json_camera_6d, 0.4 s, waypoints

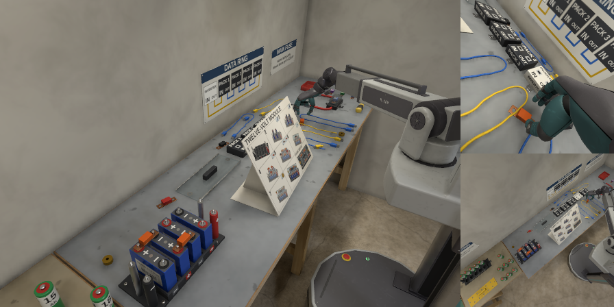R 389 -219 1601, 0 84 55, -97 -12 19, 37, tips 15 21 122, 23 74 123, 6 74 123, -9 31 79, -18 32 70. Base. Camera 762, 0 -83 -55
{"arm": {"position": [0.389, -0.219, 1.601], "rotation": [-0.222, 0.534, -0.816, -0.975, -0.119, 0.188], "gripper": 0.037, "thumb": [0.015, 0.021, 0.122], "index": [0.023, 0.074, 0.123], "middle": [0.006, 0.074, 0.123], "ring": [-0.009, 0.031, 0.079], "little": [-0.018, 0.032, 0.070]}, "base": [0.000, 0.000, 0.000]}

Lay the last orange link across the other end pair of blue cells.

{"arm": {"position": [0.388, -0.178, 1.623], "rotation": [-0.222, 0.540, -0.812, -0.975, -0.116, 0.190], "gripper": 0.037, "thumb": [0.015, 0.021, 0.122], "index": [0.023, 0.074, 0.123], "middle": [0.006, 0.074, 0.123], "ring": [-0.009, 0.031, 0.078], "little": [-0.017, 0.032, 0.071]}, "base": [0.000, 0.000, 0.000]}
